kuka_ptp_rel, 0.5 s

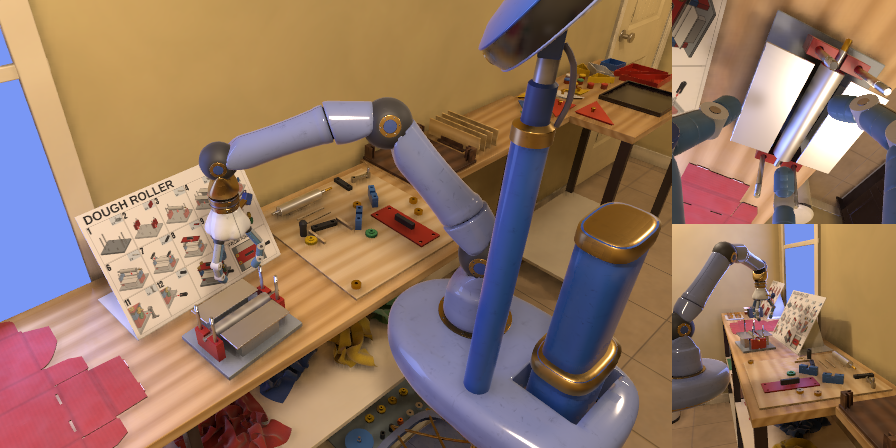R joints -25 35 32 76 -18 73 -123, 435 375 162, 0 1 -100, -100 -1 0, 73, tips 0 -44 147, 39 22 147, -39 22 147. Torso joints 516. Base. Camera -396 796 909, 62 -53 -58, -66 -75 -1

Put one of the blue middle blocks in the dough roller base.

PTP_REL {A1 12.82, A2 -9.20, A3 -5.79, A4 13.92, A5 6.39, A6 -6.62, A7 10.58}
GRIP(51.0)
SET_thumb({thumb_x 0.0, thumb_y 6.5, thumb_z -0.4})
SET_index({index_x -5.0, index_y -2.5, index_z -0.4})
SET_middle({middle_x 4.2, middle_y -2.6, middle_z -0.4})
